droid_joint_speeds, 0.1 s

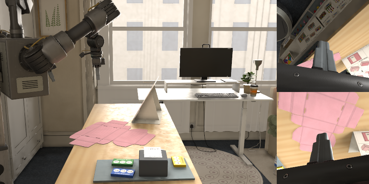R joints 125 11 -109 114 -62 22 -135, 459 -60 345, 8 6 -100, 52 85 9, 0. L joints 9 102 -15 116 -56 16 22, 403 512 259, 29 -29 -91, 95 -7 32, 0. Torso joints 840. Base. Camera -329 -1518 603, 58 79 -20, 80 -59 0

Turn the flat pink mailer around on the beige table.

[-0.39, 0.18, -0.30, -0.38, 0.06, -0.37, -0.02, 1.00, 0.04, -0.53, -0.26, 0.20, 0.32, -0.25, 0.09, 0.99, 0.000, 0.000, 0.000, 0.00]
